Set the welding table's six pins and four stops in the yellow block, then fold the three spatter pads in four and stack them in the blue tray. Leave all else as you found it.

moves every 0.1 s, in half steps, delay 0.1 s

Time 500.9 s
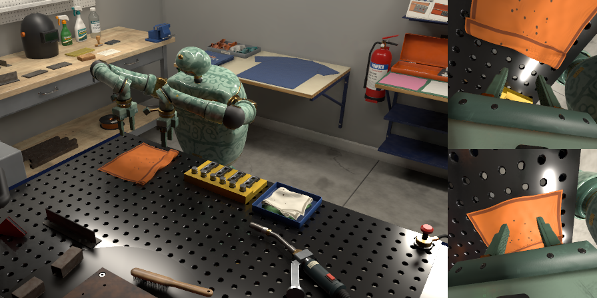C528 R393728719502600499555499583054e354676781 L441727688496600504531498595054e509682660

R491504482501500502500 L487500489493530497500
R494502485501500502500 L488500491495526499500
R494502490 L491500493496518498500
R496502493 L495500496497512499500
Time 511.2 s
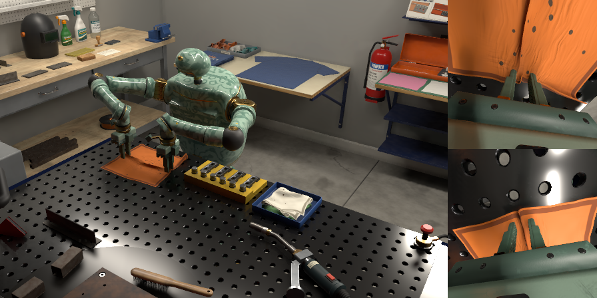C528 R390756713500600500556500583023e351690774 L442757683499600500545500589023e509703655

R498506501500500500490 L501508497499500498490
R500506500500500500493 L502508499500500500493
R500506500500500500493 L502506499500500500493
R500508500500500500494
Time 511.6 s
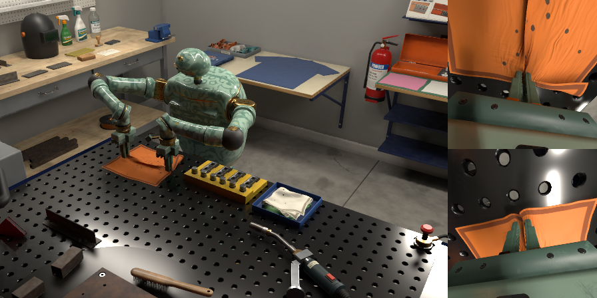C528 R390756713500600500556500583004e351690774 L442757683500600500545500589005e509703655

R498506501 L500508500
hold
hold
hold
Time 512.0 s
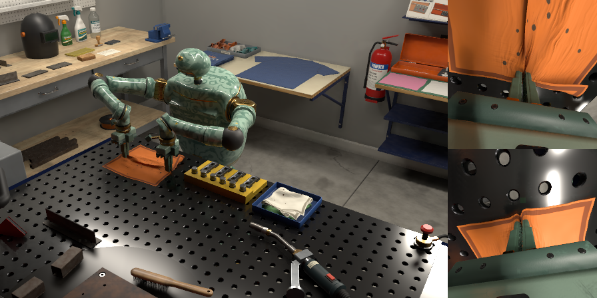C528 R390756713500600500556500583003e351690774 L442757683500600500545500589005e509703655

L502506499
hold
hold
L500508500
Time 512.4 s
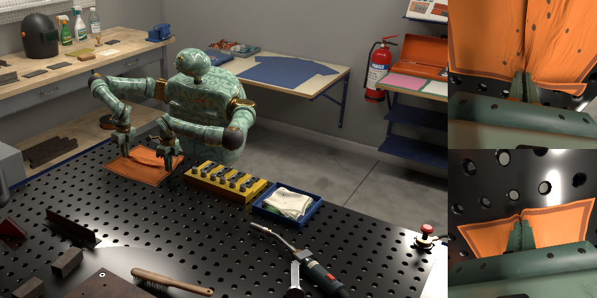C528 R390756713500600500556500583003e351690774 L442757683500600500545500589005e509703655

hold
R498508501
hold
hold
R498506501
hold
L502506499
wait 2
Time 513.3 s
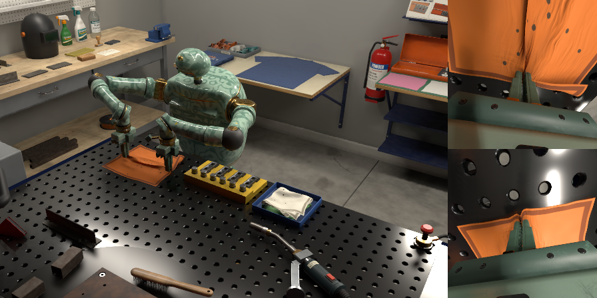C528 R390756713500600500556500583003e351690774 L442757683500600500545500589005e509703655

L500508500
hold
R498508501
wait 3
R498506501
L502506499
hold
L500508500
hold
hold
R498508501
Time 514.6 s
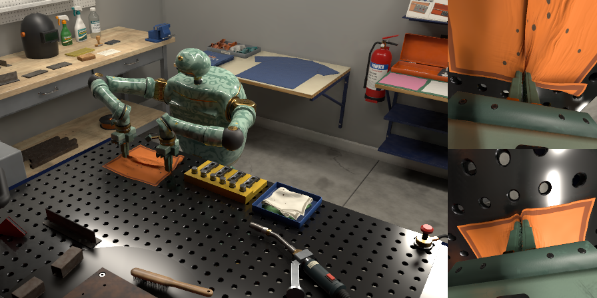C528 R390756713500600500556500583003e351690774 L442757683500600500545500589005e509703655

hold
L502506499
R500506500
L500508500
hold
hold
R498508501
hold
R498506501
L502506499
hold
L500508500
hold
hold
R498508501
L502506499
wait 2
R500500500 L500500500
hold
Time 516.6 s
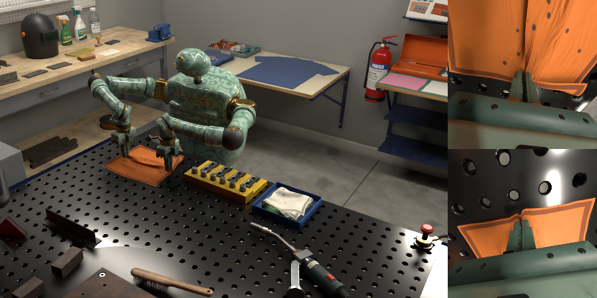C528 R390756713500600500556500583003e351690774 L442757683500600500545500589005e509703655

hold
hold
hold
hold
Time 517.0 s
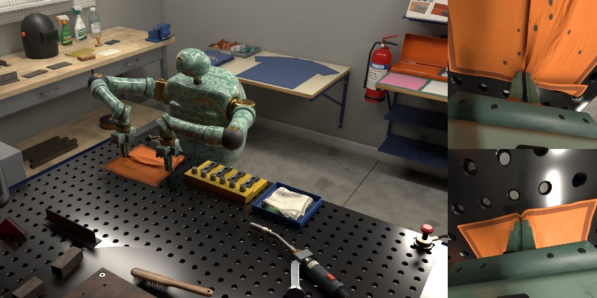C528 R390756713500600500556500583003e351690774 L442757683500600500545500589005e509703655

R500500500500500500504
R500500500500500500495
hold
hold
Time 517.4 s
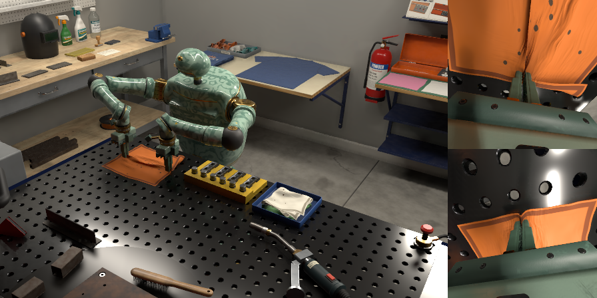C528 R390756713500600500556500583002e351690774 L442757683500600500545500589005e509703655

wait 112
L502498499498502501500
R498492501498500501500 L501492497498504501500
R498484501 L500484496498504501500
R500478500498502501500 L499478498498506501500
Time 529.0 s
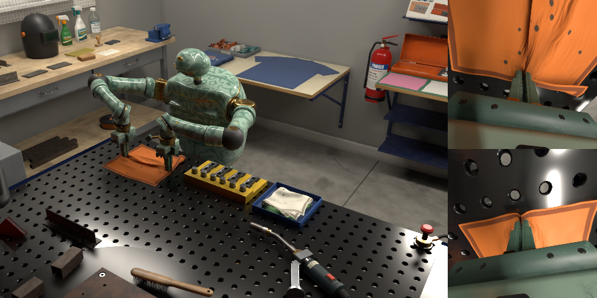C528 R390755713499600499556501583002e351690774 L442756683500600499547501588005e509703655

R502474499498502501500 L501476497497506502500
R500474500498500501500 L500476496497506502500
R500476500498500501500 L500476496498506501500
R501476502498500501500 L498478497498506501500
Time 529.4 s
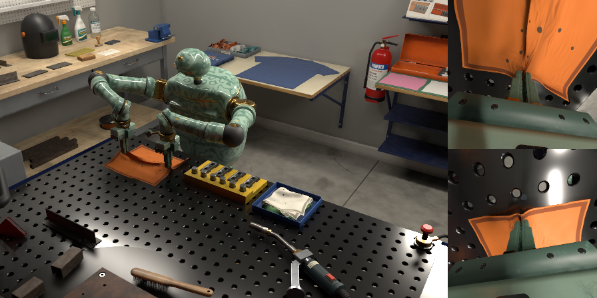C528 R389750713499600498556503583002e352688775 L442751682498600497551503586005e510700656

R501476502498500501500 L500478496498506501500
R500478500498500501500 L501478497498506501500
R500480500498500501500 L499480498498504501500
R500484500498500501500 L499484498498504501500
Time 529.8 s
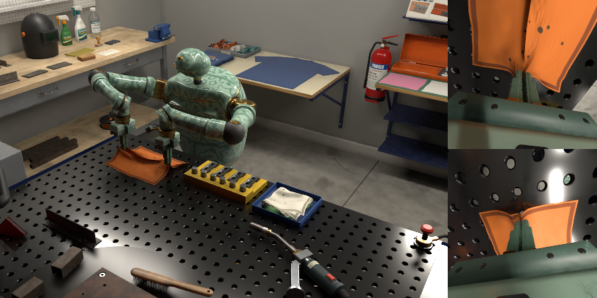C528 R389745713498600497556504583002e352685776 L442746681497600496554504584005e510697656

R500488500 L500488500
hold
hold
hold
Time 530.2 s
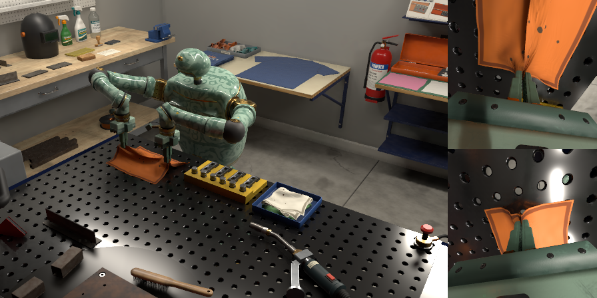C528 R389743713498600496556505583002e352684777 L442745680497600496556505583005e510695656

hold
R501498502
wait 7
R500490500498500501500 L502490499498500501500
R502482499497500502500 L502482496497500502500
R503472501497500502500 L502472496497500502500
R502464499498500504500 L501464495495500503500
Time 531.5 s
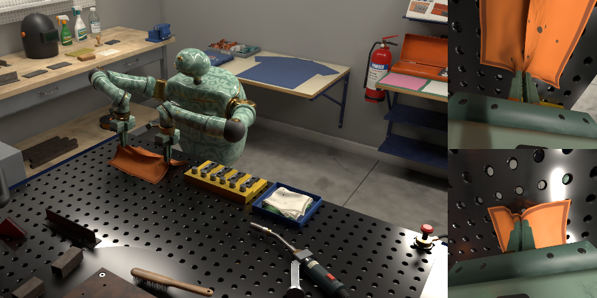C528 R389741713497600495556506583002e352683777 L442743680496600495555506583005e510694656

R501456497496500505500 L503456493495500503500
R502454499493500504500 L503452493495500503500
R502452499493500504500 L502452492495500503500
R502452499496500505500 L502450492493500504500
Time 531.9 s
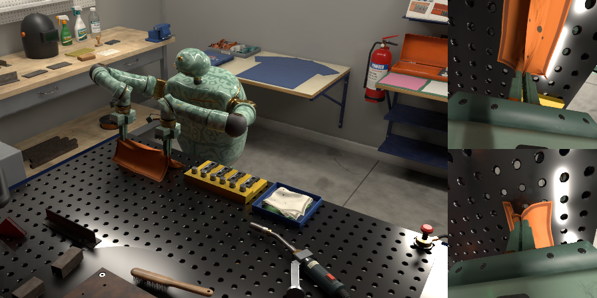C528 R390733712494599491556511582002e354679778 L442734678494599492555510583005e512688657

R501452495496500505500 L501452490493500504500
R497452490493500504500 L498452485493500504500
R490456483490500506500 L492458479490500506500
R483462475486502511500 L485462471486500508500e498492504
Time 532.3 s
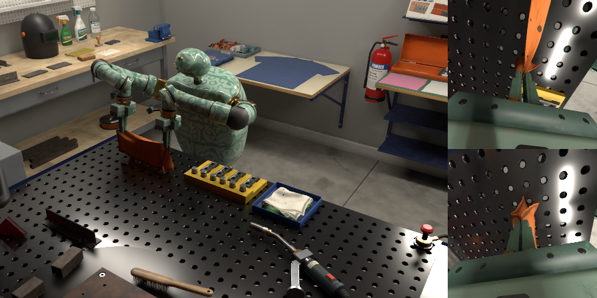C528 R390722711492599487555515582002e356674779 L442724676491599487555516582005e514682659

R478470467484502512500 L481470465485500509500
R475478462484500512500 L476478460483500510500
R470486457484500512500 L473486458483500510500
R468490458484500512500 L472490456483500510500
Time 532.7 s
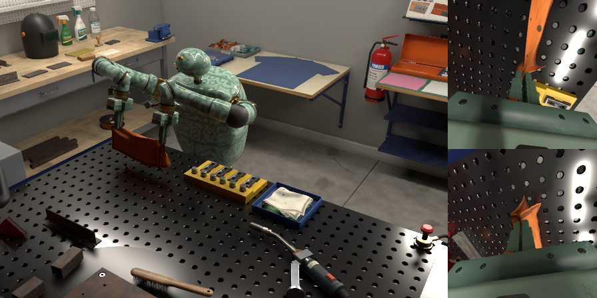C528 R386716704484596477554528579002e357671779 L438717669484596477553528580005e513681659

R471496459486500511500 L472494456485500509500
R471500459489500509500 L473498458488500507500
R471504459490500506500 L473504458491500508500
R472508461491500505500 L473506458492500507500
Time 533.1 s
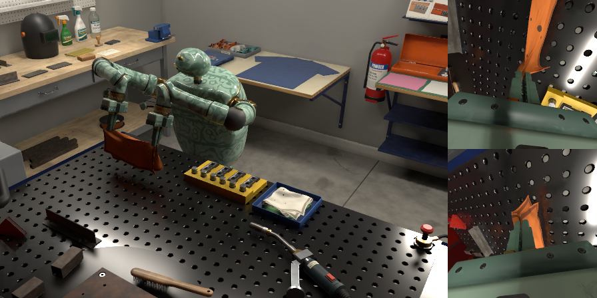C528 R379715695478592468552539576002e358672777 L432716660479592467552539576005e510684659

R474510464491500505500 L476508463491500505500
R476508468494500506500 L479508468491500505500
R483506475496500505500 L483506475493500504500
R488504484495500503500 L489504481
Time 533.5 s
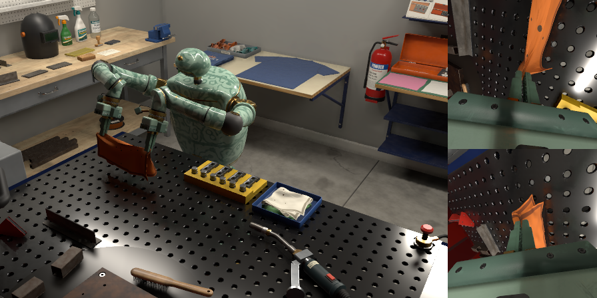C528 R374716687475589463550545574002e358674773 L426718651475589463550545574005e508689658

R493502492 L494502490
L499500498498500501500
hold
hold
